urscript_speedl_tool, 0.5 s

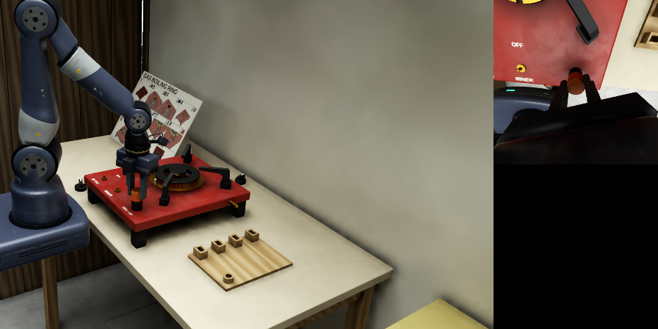R -238 728 1381, 0 100 0, 88 0 -47, 31. Base. Camera 870, 4 41 91, 100 -9 0

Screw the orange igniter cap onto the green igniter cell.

speedl(in_tool([0.000, 0.000, -0.001, 0.00, -0.01, 2.09]), a=5)
rq_move(192)
set_base([0.000, 0.000, 0.000])
